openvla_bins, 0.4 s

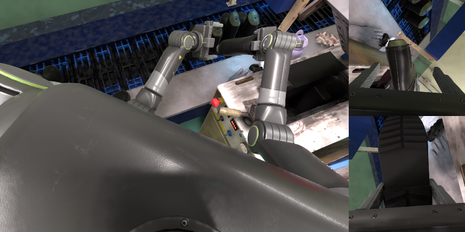R 343 -297 692, 12 -38 92, 10 92 37, 84. L 175 -310 690, 74 -28 61, 7 -87 -48, 108. Camera 886, 0 -36 -93

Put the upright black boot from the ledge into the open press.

133 139 108 106 160 97 173 95 133 125 128 128 128 249
